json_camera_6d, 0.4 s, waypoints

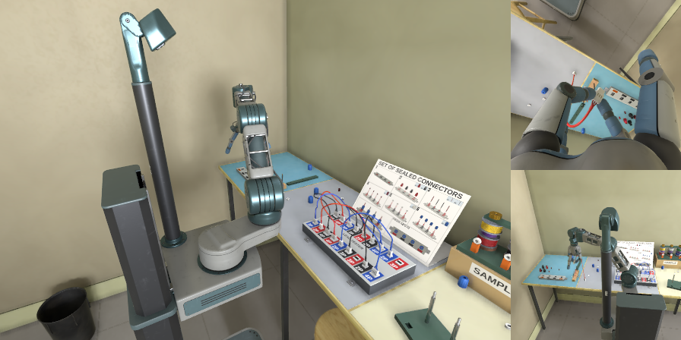R -33 -102 1314, 5 87 49, -17 -48 86, 10, tips 0 -13 156, 99 0 155, 0 16 157, -98 0 156. Base. Camera 731, -5 -91 -40
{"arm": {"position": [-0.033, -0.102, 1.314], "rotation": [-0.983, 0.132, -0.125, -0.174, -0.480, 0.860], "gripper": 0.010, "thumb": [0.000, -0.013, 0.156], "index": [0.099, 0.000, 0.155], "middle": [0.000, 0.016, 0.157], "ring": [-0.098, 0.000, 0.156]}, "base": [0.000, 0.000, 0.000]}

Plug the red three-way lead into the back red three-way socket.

{"arm": {"position": [-0.020, -0.115, 1.230], "rotation": [-0.899, -0.176, 0.401, 0.428, -0.543, 0.723], "gripper": 0.000, "thumb": [0.000, 0.007, 0.143], "index": [0.099, 0.000, 0.156], "middle": [0.000, -0.016, 0.134], "ring": [-0.097, 0.000, 0.156]}, "base": [0.000, 0.000, 0.000]}
